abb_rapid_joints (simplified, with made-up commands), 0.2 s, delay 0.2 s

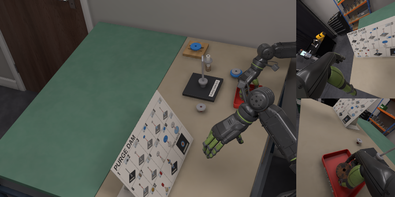R joints 112 140 -110 132 93 -64 -16, 214 -424 22, -3 17 -98, 99 17 0, 35, tips 15 13 124, 14 80 125, 6 45 63, -10 43 56, -22 42 51. L joints 114 21 -70 81 -105 103 -124, 524 75 365, 0 0 -100, -100 0 0, 96, tips 15 12 123, 21 -106 124, 4 -106 125, -13 -107 122, -28 -104 102. Torso joints 397. Base. Camera 838 887 1459, -8 -71 -70, -97 21 -10
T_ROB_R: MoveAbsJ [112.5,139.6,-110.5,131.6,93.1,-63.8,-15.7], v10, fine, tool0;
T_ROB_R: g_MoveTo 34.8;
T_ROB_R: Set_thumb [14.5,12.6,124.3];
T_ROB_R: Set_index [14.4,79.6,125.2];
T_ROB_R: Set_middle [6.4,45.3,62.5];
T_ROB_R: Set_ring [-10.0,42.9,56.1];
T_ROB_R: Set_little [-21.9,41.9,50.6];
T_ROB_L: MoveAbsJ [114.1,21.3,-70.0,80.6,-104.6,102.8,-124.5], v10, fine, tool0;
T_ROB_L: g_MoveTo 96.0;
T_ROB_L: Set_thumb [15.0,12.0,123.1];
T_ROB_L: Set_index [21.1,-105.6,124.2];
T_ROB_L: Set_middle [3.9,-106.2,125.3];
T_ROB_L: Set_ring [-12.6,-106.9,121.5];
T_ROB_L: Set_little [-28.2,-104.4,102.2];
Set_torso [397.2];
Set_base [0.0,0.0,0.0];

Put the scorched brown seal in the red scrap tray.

T_ROB_R: MoveAbsJ [112.5,139.3,-110.1,131.4,93.7,-64.2,-16.1], v10, fine, tool0;
T_ROB_R: g_MoveTo 42.7;
T_ROB_R: Set_thumb [13.3,6.3,124.5];
T_ROB_R: Set_index [13.7,85.6,125.4];
T_ROB_R: Set_middle [6.4,44.9,62.9];
T_ROB_R: Set_ring [-10.1,42.7,56.0];
T_ROB_R: Set_little [-21.4,41.4,50.9];
Set_base [0.1,-0.2,0.0];
